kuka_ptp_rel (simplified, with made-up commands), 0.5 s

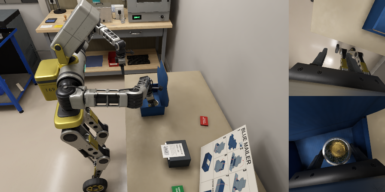R joints 87 11 -111 83 72 -65 82, 503 -16 46, 28 -2 -96, -6 -100 0, 79. L joints 116 70 -123 130 91 -78 57, 328 270 151, 0 0 -100, 0 -100 0, 60. Torso joints 444. Base. Camera 276 -885 945, 14 72 -68, 98 -19 0

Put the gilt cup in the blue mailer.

R: PTP_REL {A1 -1.22, A2 -0.36, A3 -0.39, A4 -1.13, A5 -0.80, A6 0.82, A7 -0.14}
R: GRIP(74.6)
L: PTP_REL {A1 -0.05, A2 -0.10, A3 0.00, A4 -0.15, A5 0.05, A6 0.04, A7 -0.07}
